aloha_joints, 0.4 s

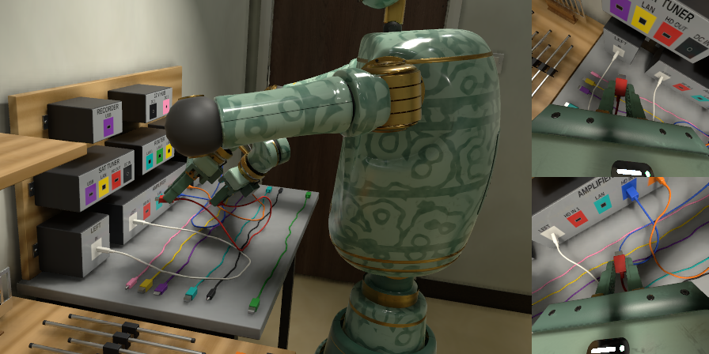R joints 78 17 -107 117 74 -130 -11, 437 -71 93, 64 -21 -74, -31 -95 0, 19. L joints 88 33 -100 125 79 -123 -26, 477 147 170, 62 22 -75, 31 -95 -1, 19. Torso joints 325. Base. Camera 82 1110 531, 19 -94 -29, -97 -22 7
[1.531, 0.578, -1.746, 2.188, 1.377, -2.145, -0.452, 0.17, 1.358, 0.292, -1.865, 2.034, 1.295, -2.261, -0.191, 0.17, 0.325, 0.000, 0.000, 0.000]

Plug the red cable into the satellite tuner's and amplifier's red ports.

[1.535, 0.633, -1.647, 2.096, 1.191, -1.779, -1.000, 0.00, 1.395, 0.283, -1.869, 1.764, 0.939, -1.659, -0.817, 0.00, 0.325, 0.000, 0.000, 0.000]
